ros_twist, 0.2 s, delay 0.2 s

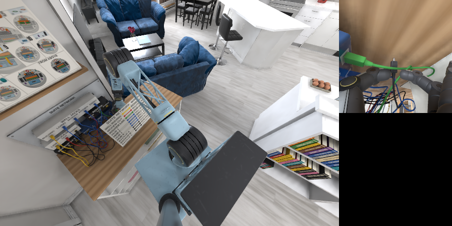R 743 150 866, -25 38 -89, -81 -59 -3, 18, tips 0 -22 158, 30 122 159, 0 19 160, -30 124 157. Base. Camera -7 158 1808, 41 -35 -84, -65 -76 0

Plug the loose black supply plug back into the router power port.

twist: {linear: {x: 0.000, y: 0.000, z: 0.000}, angular: {x: 0.00, y: 0.00, z: 0.00}}
gripper: {position: 0.018}
thumb: {thumb_x: 0.000, thumb_y: 0.000, thumb_z: 0.000}
index: {index_x: 0.000, index_y: 0.000, index_z: 0.000}
middle: {middle_x: 0.000, middle_y: 0.000, middle_z: 0.000}
ring: {ring_x: 0.000, ring_y: 0.000, ring_z: 0.000}
cmd_vel: {linear: {x: 0.000, y: 0.000}, angular: {z: 0.00}}
